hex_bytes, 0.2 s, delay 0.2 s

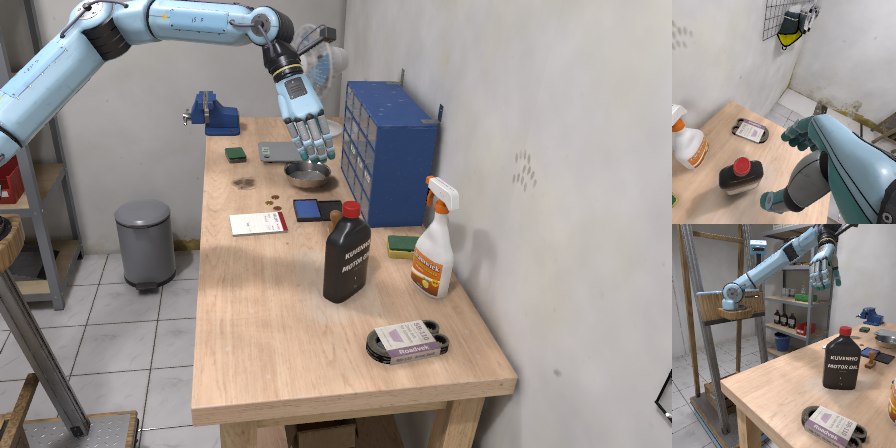R -3 406 1017, 31 94 14, 27 5 -96, 75, tips 15 2 124, 21 92 126, 4 92 126, -12 92 122, -27 94 108. Camera 1649, 3 50 87, 100 -6 0

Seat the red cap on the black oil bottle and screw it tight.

7FE8018078008007FF37E800800800800800800800800800800800800800800800
